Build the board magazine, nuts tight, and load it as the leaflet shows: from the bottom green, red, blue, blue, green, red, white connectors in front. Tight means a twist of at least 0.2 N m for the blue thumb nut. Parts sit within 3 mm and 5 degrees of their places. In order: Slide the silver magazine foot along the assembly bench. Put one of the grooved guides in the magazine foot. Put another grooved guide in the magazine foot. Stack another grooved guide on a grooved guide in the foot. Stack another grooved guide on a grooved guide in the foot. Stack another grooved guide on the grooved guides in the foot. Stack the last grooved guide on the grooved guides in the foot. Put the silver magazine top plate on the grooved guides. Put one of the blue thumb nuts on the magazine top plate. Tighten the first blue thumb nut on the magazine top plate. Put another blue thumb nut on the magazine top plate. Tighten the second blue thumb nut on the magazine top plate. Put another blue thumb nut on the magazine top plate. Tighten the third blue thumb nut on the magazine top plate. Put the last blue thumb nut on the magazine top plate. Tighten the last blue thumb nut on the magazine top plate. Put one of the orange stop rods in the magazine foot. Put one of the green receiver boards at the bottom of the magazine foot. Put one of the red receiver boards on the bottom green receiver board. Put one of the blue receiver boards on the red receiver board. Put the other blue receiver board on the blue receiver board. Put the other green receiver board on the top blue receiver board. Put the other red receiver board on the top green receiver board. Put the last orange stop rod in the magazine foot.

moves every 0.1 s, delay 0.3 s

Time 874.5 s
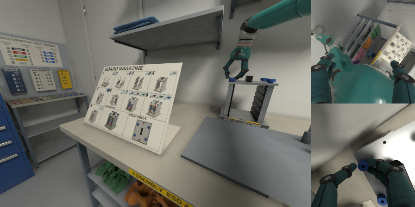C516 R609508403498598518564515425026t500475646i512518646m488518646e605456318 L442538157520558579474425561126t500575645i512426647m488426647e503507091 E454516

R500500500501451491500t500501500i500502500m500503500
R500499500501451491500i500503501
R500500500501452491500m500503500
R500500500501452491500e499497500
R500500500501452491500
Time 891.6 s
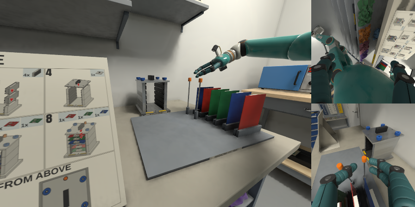C516 R555505388414550496496501600027t500477645i512521647m488522646e611486317 L442538157520558579474425561126t500575645i512426647m488426647e503507091 E454516

R493506500
R485511500
R482512500
R484509499500501500500
R490505499
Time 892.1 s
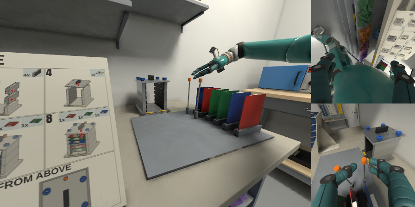C516 R552507388414550496496501600027t500477645i512521647m488522646e610488317 L442538157520558579474425561126t500575645i512426647m488426647e503507091 E454516

hold
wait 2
R500501500t500505500i500495500m500495500
R499501500
Rt500505500i500494500
Rt500505500i500494500m500495500
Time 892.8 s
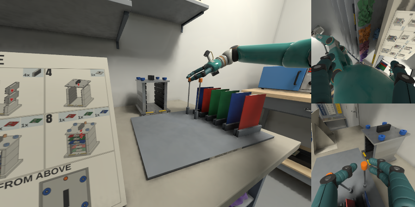C516 R547510388414550497497501600027t500477645i512521647m488522646e610490317 L442538157520558579474425561126t500575645i512426647m488426647e503507091 E454516

Rt500505500i500494500m500495500
Rt500505500i500494500
Rt500501500i500499500m500495500
Rt500501499i500498499m500499500
Rt500509496i500492496m500494497
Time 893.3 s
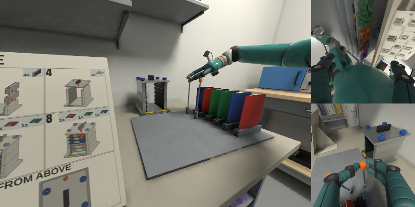C516 R547510388414550497497501600012t500485646i512514647m488514647e610490317 L442538157520558579474425561126t500575645i512426647m488426647e503507091 E454516

Rt500518492i500486494m500489495
Rt500522489i500483492m500485493
hold
R500498500t500520490i500483493
R500487500m500485494
R499474500
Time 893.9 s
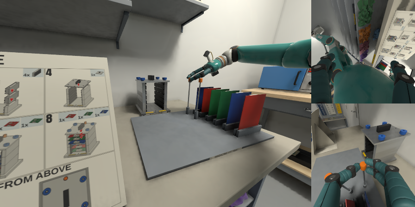C516 R547510388414550497497501600008t500487645i512512646m488512646e610490317 L442538157520558579474425561126t500575645i512426647m488426647e503507091 E454516

R499463500e499478503
R498457500e497474505
R495453500e495474504
R492454500e492474506
R490456500
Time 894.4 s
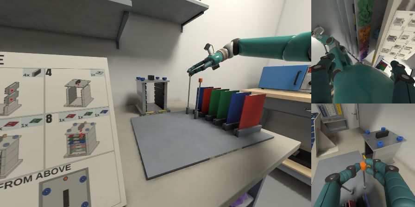C516 R547498388414550497497501600007t500487645i512512647m488512646e610482319 L442538158520558579475425561126t500575645i512426647m488426647e503507091 E454516

R490461500500501500500
R491469500500502500500
R493476500
R496487500500501501500
hold
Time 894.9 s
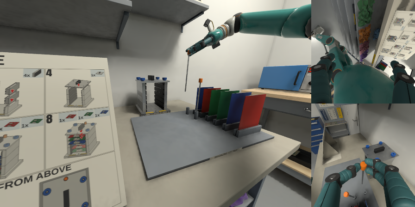C516 R542474388414551497498501600007t500487645i512512647m488511646e605469321 L442538157520558579474425561126t500575645i512426647m488426647e503507091 E454516

hold
hold
hold
R495487500500503500500
R490474500500507500500
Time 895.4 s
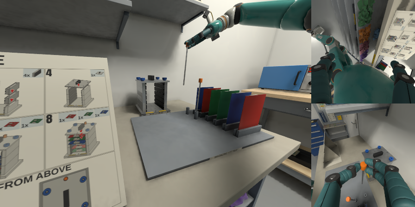C516 R540470388413550499499501600007t500487645i512512647m488511646e605468321 L442538157520558579474425561126t500575645i512426647m488426647e503507091 E454516

R485465501500512500500
R481464504500515500500
R479470509500516500500
R477478513500516500500
R479487515500515500500e494487500
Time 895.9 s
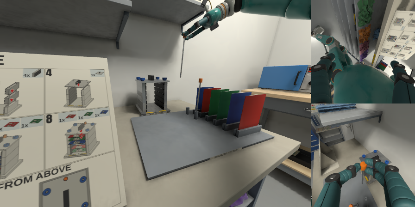C516 R534456390415550513515501599007t500487645i512512647m488511646e605460319 L442538158520558579474425561126t500575645i512426647m488426647e503507091 E454516

R482493515500513501500e491506510
R482498516500511501500e488514514
R483499516501510500500e486511514
R477504521500513500500
R469506527500517501500
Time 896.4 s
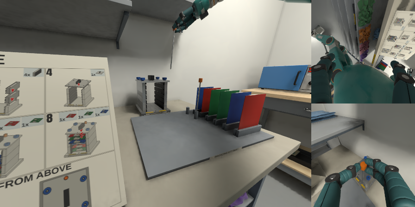C516 R523449398421550534540501592007t500487645i512512647m488511646e601456321 L442538157520558579474425561126t500575645i512426647m488426647e503507091 E454516

R464509531500519501500
R463510533501519500500
R464510533501518500500
R464510533500517500500
R466510532500515500500
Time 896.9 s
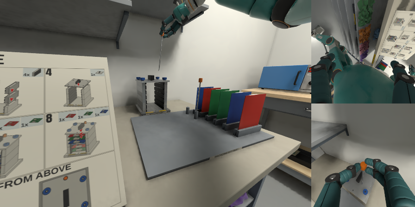C516 R506453413435550556566501575007t500487645i512512647m488511646e585462331 L442538157520558579474425562126t500575645i512426647m488426647e503507091 E454516

R468510530500513500500
R475512523500510500500
R483516515501508500500
R493514509501505500500
hold
